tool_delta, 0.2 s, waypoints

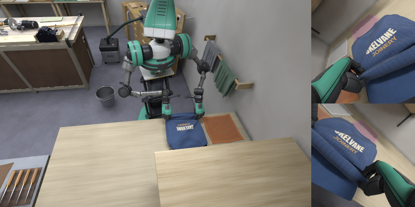R 126 1053 737, -2 100 5, 15 5 -99, 3, tips 22 41 123, 23 62 126, 4 57 125, -12 52 122, -27 54 109. L 361 1048 745, 0 100 6, -16 -6 99, 5, tips 13 -40 123, 21 -59 125, 4 -61 125, -13 -57 122, -28 -57 109. Base. Camera 1126, 2 77 64, 100 -2 0

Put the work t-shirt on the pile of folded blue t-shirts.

R507495507497500499497t497524489i497480492m500493496r500500500l500500500 L493505506503500500495t505474488i499514495m501508497r501502499l500500500 B500500500
